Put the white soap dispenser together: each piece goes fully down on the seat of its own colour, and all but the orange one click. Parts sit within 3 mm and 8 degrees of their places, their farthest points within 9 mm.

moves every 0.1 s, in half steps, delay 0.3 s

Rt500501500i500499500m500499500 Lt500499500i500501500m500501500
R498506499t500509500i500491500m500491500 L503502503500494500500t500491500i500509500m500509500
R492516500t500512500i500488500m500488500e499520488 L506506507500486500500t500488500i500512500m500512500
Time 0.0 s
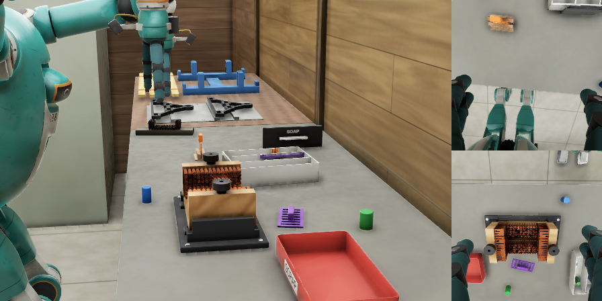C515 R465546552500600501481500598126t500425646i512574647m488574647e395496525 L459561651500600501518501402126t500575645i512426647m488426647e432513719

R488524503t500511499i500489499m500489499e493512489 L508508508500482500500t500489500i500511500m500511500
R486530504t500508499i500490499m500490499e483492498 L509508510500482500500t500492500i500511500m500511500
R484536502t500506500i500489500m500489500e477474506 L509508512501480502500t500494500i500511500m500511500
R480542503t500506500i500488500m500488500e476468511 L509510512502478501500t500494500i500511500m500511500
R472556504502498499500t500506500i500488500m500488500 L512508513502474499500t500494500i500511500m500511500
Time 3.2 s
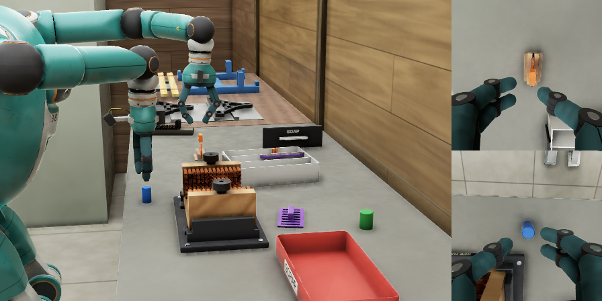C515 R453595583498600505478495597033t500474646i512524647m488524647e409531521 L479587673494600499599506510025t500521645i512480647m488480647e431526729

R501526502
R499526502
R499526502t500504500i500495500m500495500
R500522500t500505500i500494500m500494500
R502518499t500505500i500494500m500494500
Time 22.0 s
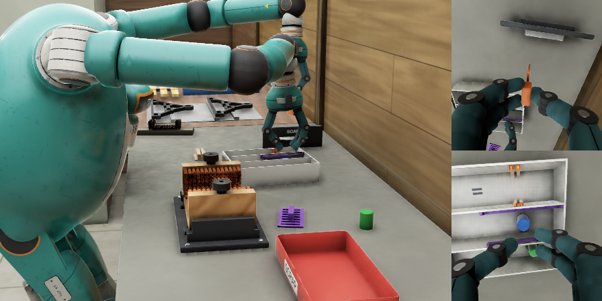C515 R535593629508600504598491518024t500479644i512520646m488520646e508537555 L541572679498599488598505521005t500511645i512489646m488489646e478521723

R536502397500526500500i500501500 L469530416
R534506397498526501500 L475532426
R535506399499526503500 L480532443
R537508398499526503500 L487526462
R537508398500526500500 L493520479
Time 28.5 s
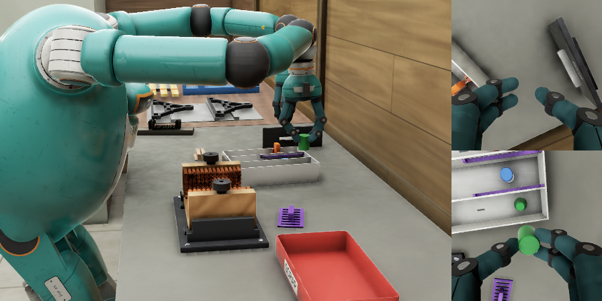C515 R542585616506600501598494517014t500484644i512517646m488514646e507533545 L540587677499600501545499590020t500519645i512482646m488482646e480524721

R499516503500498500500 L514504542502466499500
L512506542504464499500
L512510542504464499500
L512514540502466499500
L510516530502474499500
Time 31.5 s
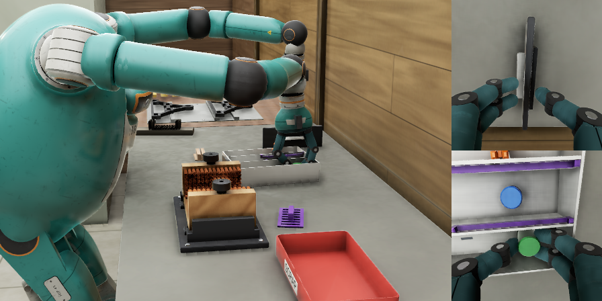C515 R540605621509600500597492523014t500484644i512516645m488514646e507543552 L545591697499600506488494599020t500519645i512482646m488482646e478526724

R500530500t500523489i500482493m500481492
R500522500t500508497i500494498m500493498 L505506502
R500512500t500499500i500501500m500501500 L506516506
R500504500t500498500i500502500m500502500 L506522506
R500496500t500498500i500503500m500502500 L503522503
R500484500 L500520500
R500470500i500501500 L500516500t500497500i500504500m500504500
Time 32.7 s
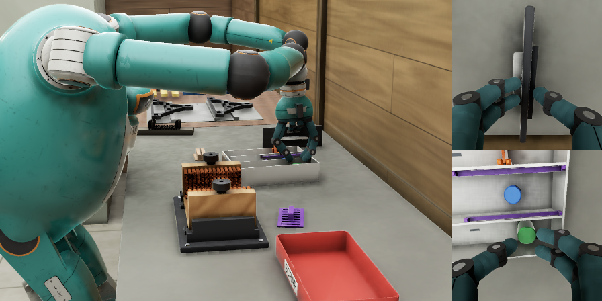C515 R540596621508600499597492523021t500480644i512520645m488517646e507539552 L546598699499600506488494599013t500516645i512486647m488485647e478529724

R486494403501514502500 Lt500501500i500501500m500501500
R483502394501516502500 Lt500489495i500509496m500508496
R483504394501518502500 Lt500477487i500517491m500517491
R484504393501518502500 L499490498t500469481i500524487m500523487
R484504393502516499500 L496476493500504500500
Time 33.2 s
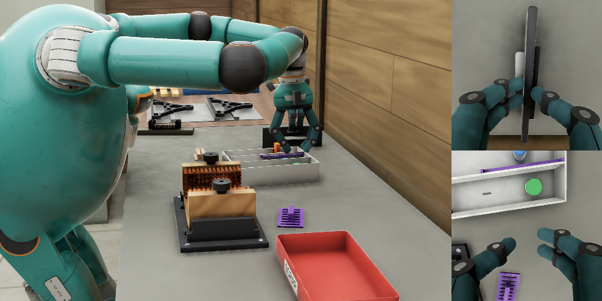C515 R537588602508600499599493513025t500478646i512521647m488520647e505534536 L546598699499600506488494599007t500514646i512490647m488489647e478529724

R482504392502516499500 L484458478500512500500m500523488
R483506394501516502500 L472446463502522499500
R485508401501516502500 L463446447500530500500
R486518416501514502500 L458454438501536502500
R491538444500508500500 L457460437501536504500
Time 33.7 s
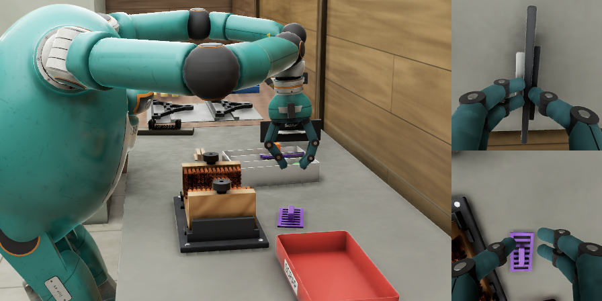C515 R532589573508600500600492497025t500478646i512521647m488520647e492532510 L544592695500600506494494600003t500511644i512491646m488491646e477527725

R497556472500504500500 L456462435501538504500
R499552490 L454470435501538502500
R501534497 L454474435501536502500e506480487
R500516500 L457480437501536502500e509482484
L456486435501538502500
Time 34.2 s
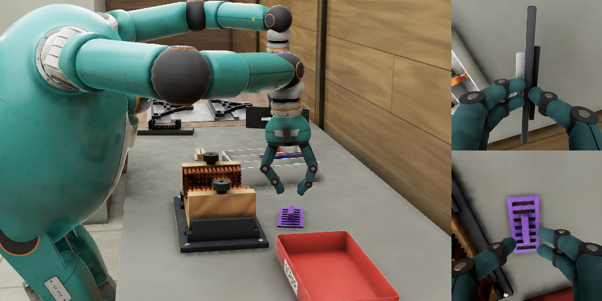C515 R530598557507600500599493488025t500478646i512521647m488520647e481532497 L532579678501600507528493596003t500511644i512491646m488491646e476520725

L454494435501538504500
L456496435501536502500
R500502500 L457500437501536502500
R500502500 L457500437501538502500
L456498435501538502500
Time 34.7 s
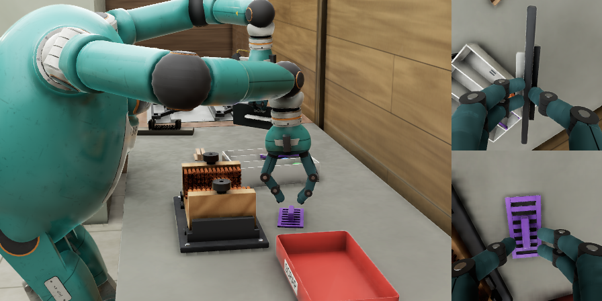C515 R530601557507600500599493488025t500478646i512521647m488520647e481534497 L520575660502600507560493580003t500511644i512491646m488491646e479517720

L456498435501536502500
L457500437501536502500
L457500437501536502500
L456500435501538502500
L457502437501536502500
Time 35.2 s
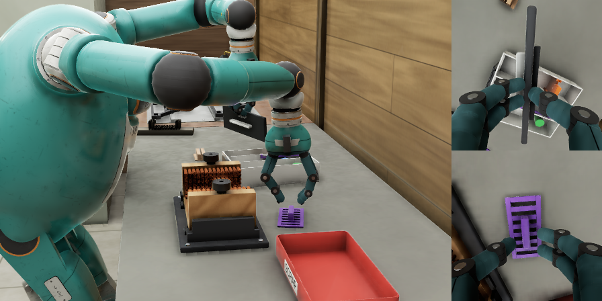C515 R530601557507600500599493488025t500478646i512521647m488520647e481534498 L509575642503600507584493554003t500511644i512491646m488491646e485516711

L463518449501530502500
L474534462501522502500
L487536479500512500500
L496528493500504500500
L500516500
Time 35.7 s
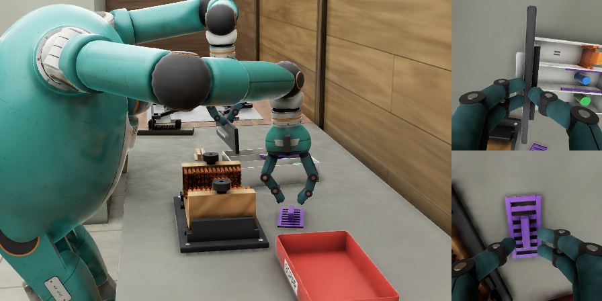C515 R530601557507600500599493488025t500478646i512521647m488520647e481534498 L498578626504600507597494525003t500511644i512491646m488491646e490517698

hold
hold
hold
L501500496499500504500
L499500492497500510500
L499504492497500510500
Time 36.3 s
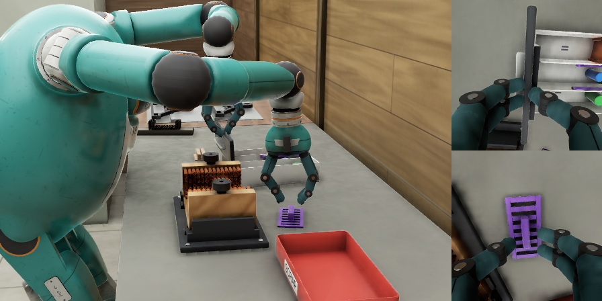C515 R530601557507600500599493488025t500478646i512521647m488520647e481534498 L497583624504600507597494522003t500511644i512491646m488491646e491521695

L502508493
L501510496499500503500
L500510500
L499510504497500499500
L498510505496500499500
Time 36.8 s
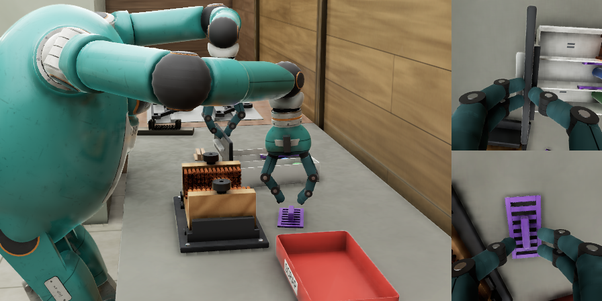C515 R530601557507600500599493488025t500478646i512521647m488520647e481534498 L497584623499600506598500522003t500511644i512491646m488491646e492523694

L498510507494500500500t500472484i500524487e495502516
L500512506494500500500
L499512504497500499500
L499512504
hold
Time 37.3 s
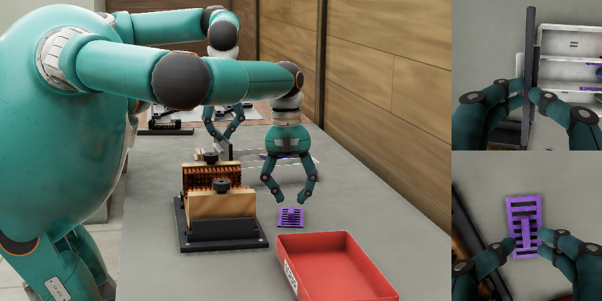C515 R530601557507600500599493488025t500478646i512521647m488520647e481534498 L496586623499600502598501522003t500510644i512490646m488491646e491524697

hold
L499506504
L499498504
L501490502503500503500
L501482496505500502500
L501482491507500502500
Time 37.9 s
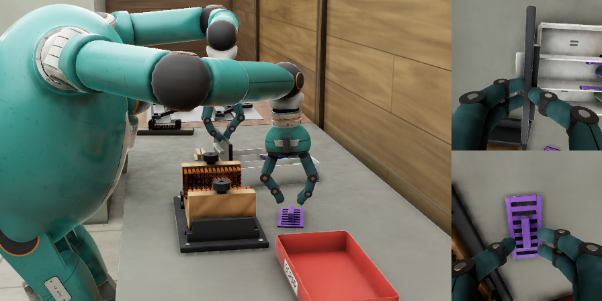C515 R530602557507600500599493488025t500478646i512521647m488520647e481534498 L496586623500600500598500522003t500510644i512491646m488491646e491524698

L502486493506500500500
L501492497504500501500
hold
hold
hold
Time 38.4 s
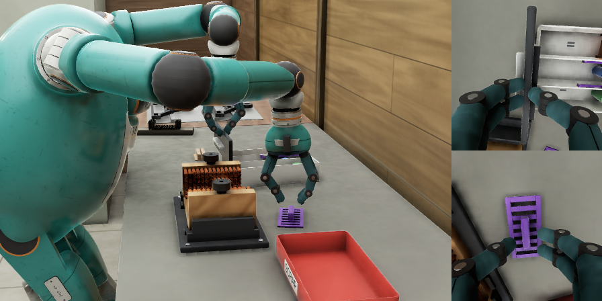C515 R530601557507600500599493488025t500478646i512521647m488520647e481534498 L497582622498600505598500522003t500510644i512491646m488491646e492521694

L500504500
L502508499
L502510499
L500512500
L500512500
L501512502
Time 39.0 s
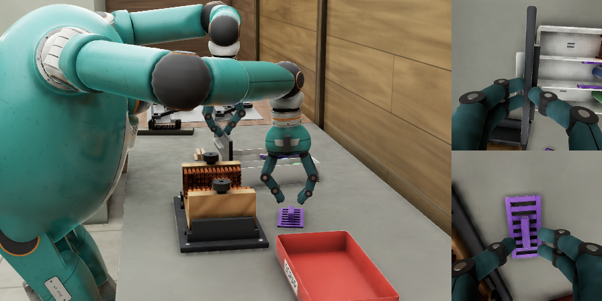C515 R530601557507600500599493488025t500478646i512521647m488520647e481534498 L497583623498600506598501522003t500510644i512491646m488491646e492521694

L499510504496500499500
L498508505493500498500
L498506505493500498500
L498506505496502499500
hold
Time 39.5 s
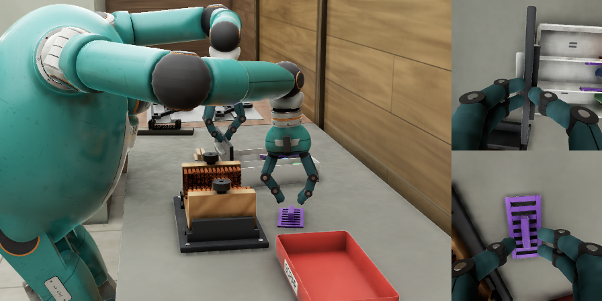C515 R530601557507600500599493488025t500478646i512521647m488520647e481534498 L497586623498600504598501522003t500510644i512491646m488491646e492524695

L501500502498500501500
hold
hold
L499508498
L499520498
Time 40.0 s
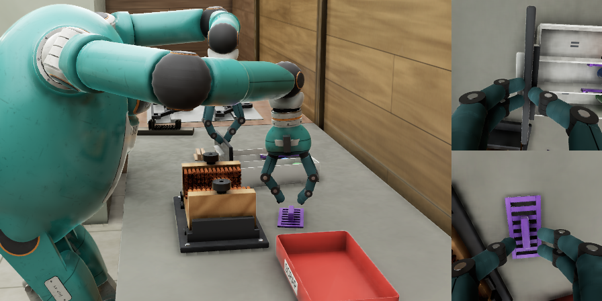C515 R530601557507600500599493488025t500478646i512521647m488520647e481534498 L497588624499600500598501521003t500510644i512491646m488491646e491525698

L500528500
L501532502
L502532499
L502528499
L500524500
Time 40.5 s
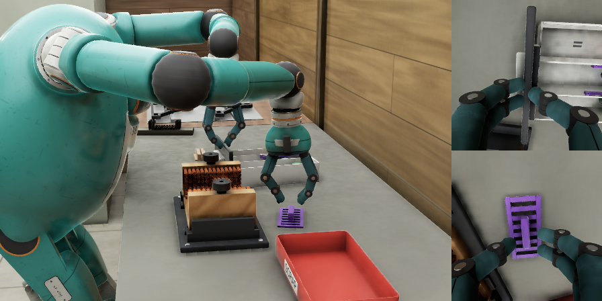C515 R530601557507600500599493488025t500478646i512521647m488520647e481534498 L497591624499600500598501521003t500510644i512491646m488491646e491527698

L500522500
L500522500t500473484i500525486m500524487
L500528500
Lt500472482i500524487
hold
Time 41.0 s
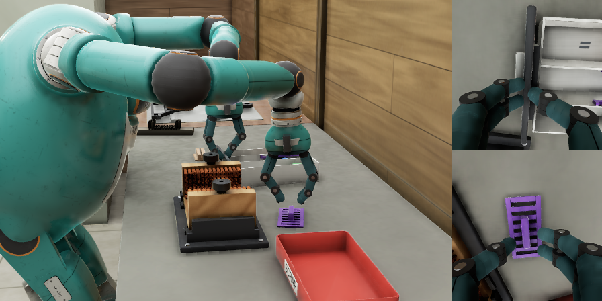C515 R530601557507600500599493488025t500478646i512521647m488520647e481534498 L497598624499600500598501521003t500510644i512490646m488490646e491531698

L500526500
hold
R504500499 Lt500479489i500519492m500519492
R504508501498498501500 L500518500t500493497i500507498m500507498
R506516500 L500512500t500501500i500499500m500499500
R504522501 L500506500t500502500i500498500m500498500
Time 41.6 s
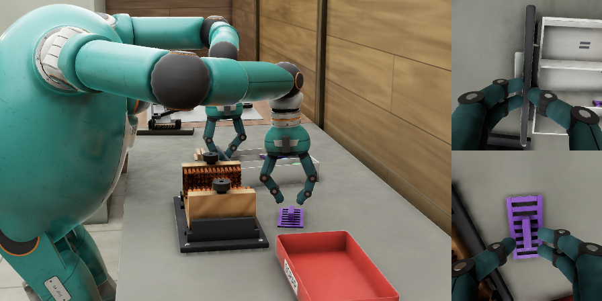C515 R530602557507600500599493488025t500478646i512521647m488520647e481534498 L497598624500600500598500521003t500509643i512490646m488490646e491531698

R503524501t500505500i500496500m500495500 L500500500t500503500i500497500m500497500
R502522499i500495500m500494500 L497488499t500504501i500497500m500497500
R502518499t500506500i500495500m500494500 L498472501t500503500
R500512500t500505500i500495500m500494500 L494452506t500502500i500497500m500497500
R498506501t500505500i500495500m500494500 L486442513t500505501i500495500m500495500
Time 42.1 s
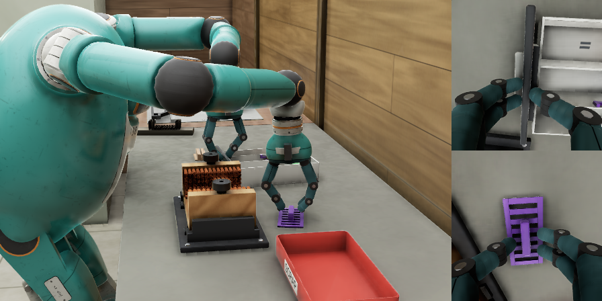C515 R530606557506600499599494489023t500479646i512520647m488519647e482536498 L497598624499600500598501521008t500512643i512487646m488487646e491531698

Rt500505500i500495500m500494500 L469450527t500514502i500486501m500486501
Rt500501500i500495500m500499499 L453466542t500515502i500486501m500486501
Rt500506497i500496498m500494497 L444476551i500490500
R500500500t500519491i500487494m500484493 L442484554m500495500
R500490500t500529483i500479489m500476488 L455492541
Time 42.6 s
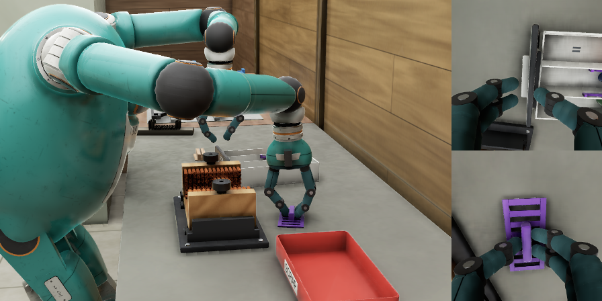C515 R531609557507600499599493489009t500487646i512513647m488512648e482537499 L493586627499600500598501521023t500520644i512480646m488480646e490524702

R500476500t500532480i500476487m500474486 L472500524t500501500i500499500
R500454500 L489502510t500501500
R501434502t500530481 L497502503
R501426510500504500500
R501432521501510502500
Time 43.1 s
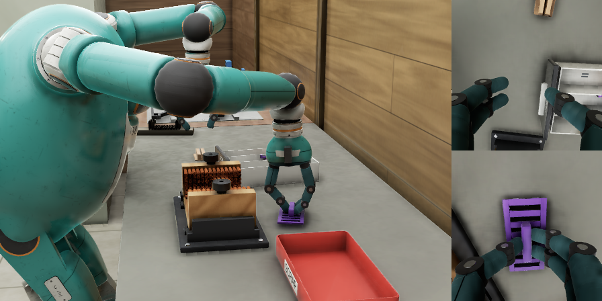C515 R531607557507600499599493489005t500489645i512511646m488510646e482536498 L481582638500600500598501521044t500530645i512470646m488470647e484522713

R502452544501520502500
R505472564501528502500
R505486575501534504500
R505492576501536504500
R505496575501534504500e541504558
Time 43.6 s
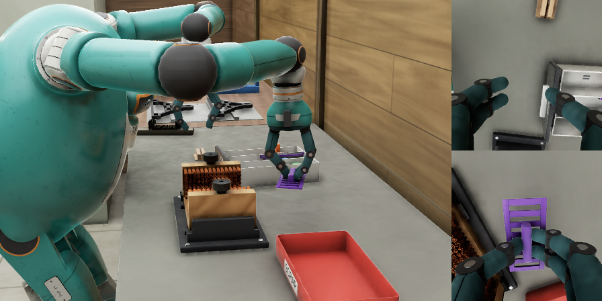C515 R531589562506600499598494481004t500489645i512511646m488510646e485530501 L480582639499600500598501521044t500531645i512470647m488470647e484522714

R505498575501534502500
R505500576503536501500 L500500500
R503504577503536501500
R505502575503534501500
R505502575504534501500
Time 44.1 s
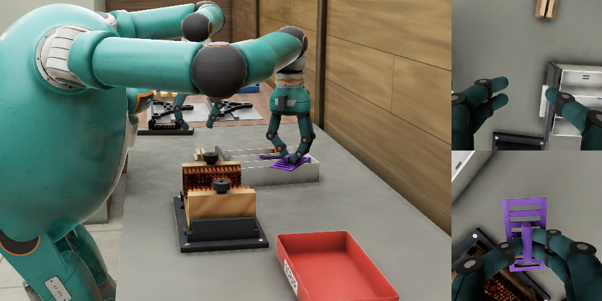C515 R532586582502600498587497451004t500489645i512511646m488510646e496532517 L480582639499600500598501521044t500531645i512470647m488470647e484521714

R505502575504536501500
R505502575503536501500
R503502575503536503500
R503502575504534501500
R505502575504534501500
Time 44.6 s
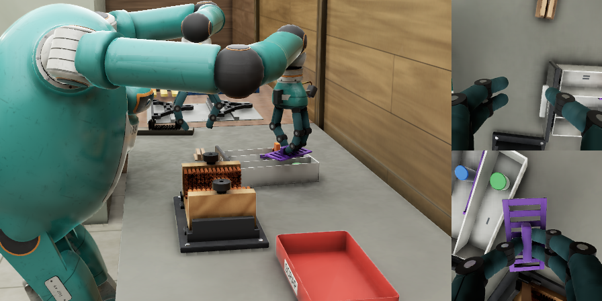C515 R533587603501600501566500425004t500489645i512511646m488510646e504535534 L480582639499600500598501521044t500531645i512470647m488470647e484521714

R505504575503534501500
R505508570503532501500
R504514562503528501500
R501518540503520501500
R500522517
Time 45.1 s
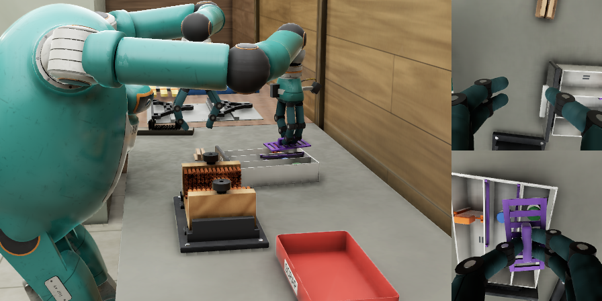C515 R534588624499600504537504407004t500489645i512511646m488510646e508536552 L480582639499600500598501521044t500531645i512470647m488470647e484521714

hold
R500504500
hold
hold
R498508501
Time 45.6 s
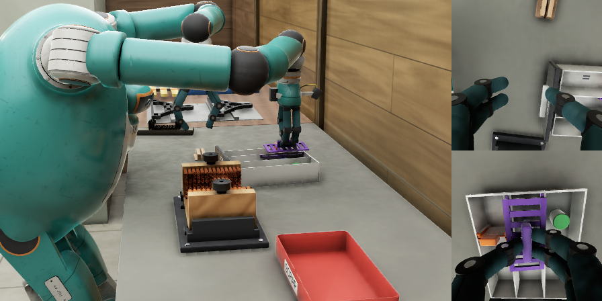C515 R534592633498600505523505403004t500489645i512511646m488510646e508539561 L480582639499600500598501521044t500531645i512470647m488470647e484522714

R497514503499498498500
R497516503499496498500
R498516501
R499516498
R501512497498500501500
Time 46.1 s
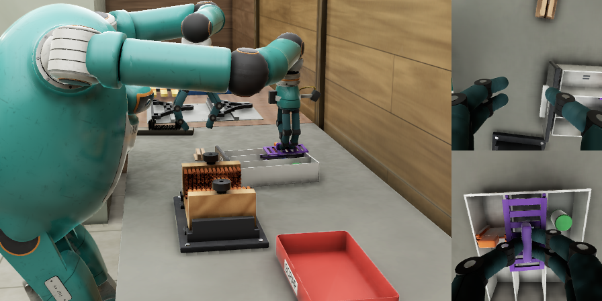C515 R534594634499600505524505403004t500489645i512511646m488510646e507540561 L480582639499600500598501521044t500531645i512470647m488470647e484522714

R501508497496500501500
R501504497494500500500
R500502500490500497500
R498502501488500496500
R499504503488500496500
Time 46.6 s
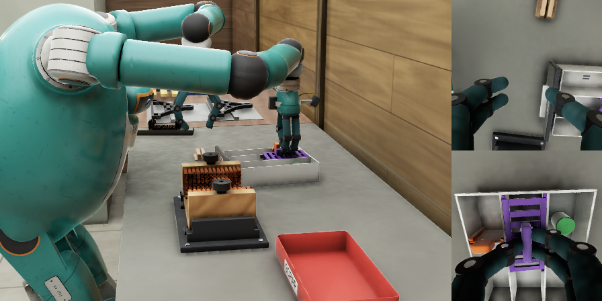C515 R534597634499600503525503403004t500489645i512511646m488510646e507541561 L480582639499600500598501521044t500531645i512470647m488470647e484522714

R499506503489500498500
R499512503
R500520500
R500528500
R500534500
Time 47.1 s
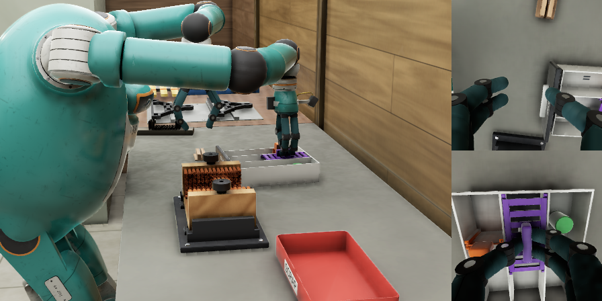C515 R534598634502600493525493403004t500489645i512511646m488510646e507539567 L480582639499600500598501521044t500531645i512470647m488470647e484521714

hold
R499532498
hold
hold
R499522498t500515493i500487495m500486495
R499514498t500499500i500499500m500499500
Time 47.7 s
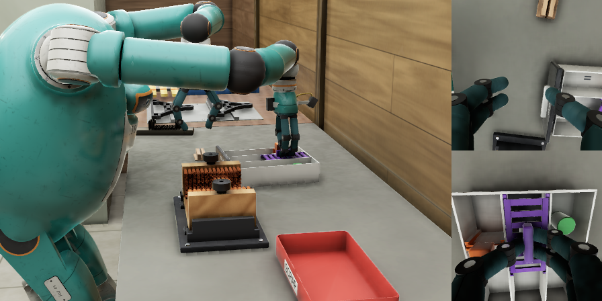C515 R534598634502600494525493403004t500491643i512512646m488512646e507540568 L480583639499600500598501521044t500531645i512470647m488470647e484522714

R499506498t500499500i500501500m500501500
R499500498t500497500i500502500m500502500
R499488498t500497500i500503500m500503500
R499474498
R497450499i500501500
R492434494t500496500i500503500m500505500
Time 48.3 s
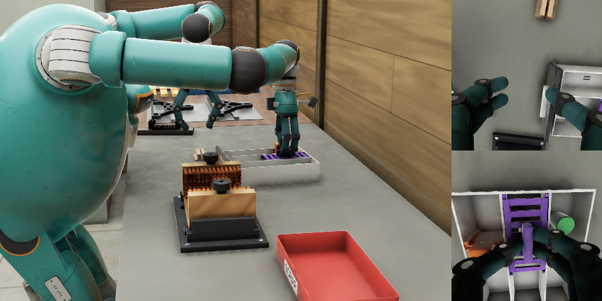C515 R534598634502600493525493403010t500487644i512514646m488514647e507540567 L480582639499600500598501521044t500531645i512470647m488470647e484522714

R480430484t500486501i500512500m500513500
R467434473t500478502i500520501m500520500e505458465
R460438465t500473501i500526500m500525500e502448457
R459444466t500478501i500522500m500521500e498446458
R468458475t500486500e496456470
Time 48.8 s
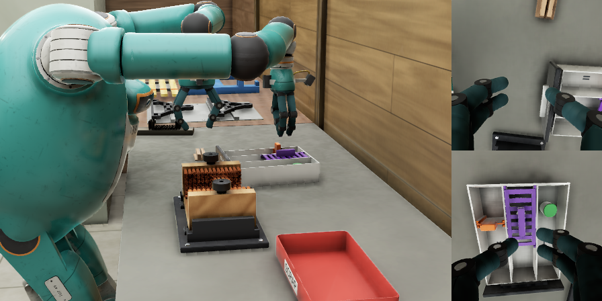C515 R530583631502600493525493403028t500478644i512523646m488523647e508532565 L480582639499600500598501521044t500531645i512470647m488470647e484521714

R480480484e498472482
R491492492
hold
hold
hold
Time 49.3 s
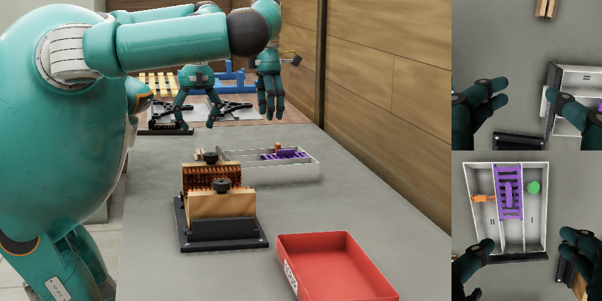C515 R522572624502600493525493403078t500452646i512547647m488547647e508520555 L480582639499600500598501521044t500531645i512470647m488470647e484522714

hold
hold
hold
R501502502
hold
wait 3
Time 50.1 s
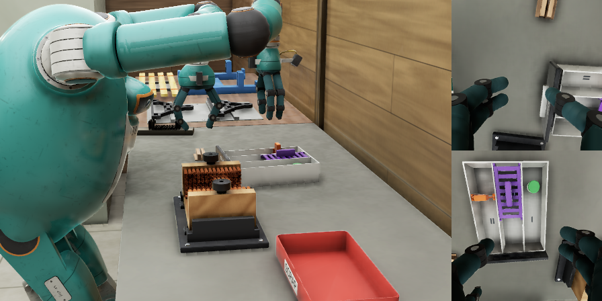C515 R522571624502600493525493403079t500451646i512548647m488547647e508520555 L480582639499600500598501521044t500531645i512470647m488470647e484522714

hold
hold
hold
hold
hold
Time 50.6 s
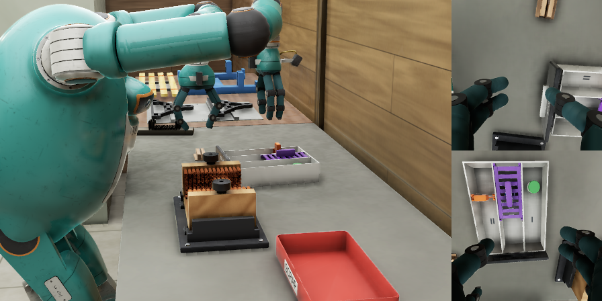C515 R522571624502600493525493403079t500451646i512548647m488547647e508520555 L480582639499600500598501521044t500531645i512470647m488470647e484522714

hold
hold
hold
hold
hold
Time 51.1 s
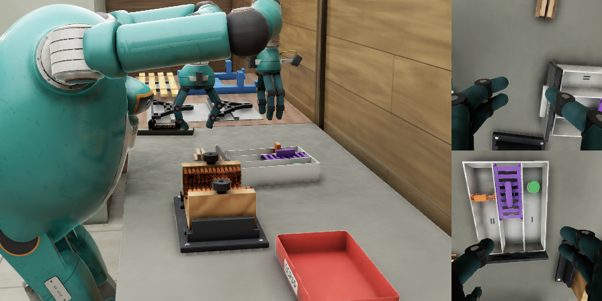C515 R522571624502600493525493403079t500451646i512548647m488547647e508520555 L480582639499600500598501521044t500531645i512470647m488470647e484522714

done
